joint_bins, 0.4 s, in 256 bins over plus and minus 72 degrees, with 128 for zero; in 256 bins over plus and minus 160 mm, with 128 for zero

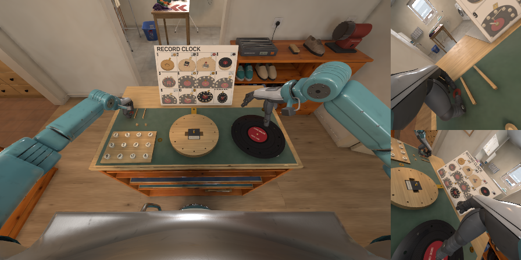R joints 45 55 -36 121 60 -76 18, 463 -231 176, 0 0 -100, 86 51 0, 96, tips 15 -12 123, 21 106 124, 4 106 125. L joints 51 39 -49 64 42 -49 25, 619 357 5, 0 0 -100, -100 -6 0, 9, tips 17 -29 106, 18 -64 108, 6 -43 68. Torso joints 366. Base. Head 0 55. Camera 121 0 552, 57 0 -82, 0 -100 0

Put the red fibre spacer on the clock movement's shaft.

128 128 128 128 128 128 128 255 128 128 128 128 128 128 128 128 128 129 130 129 132 129 125 129 0 128 128 128 128 128 128 128 128 126 128 128 128 128 128 128
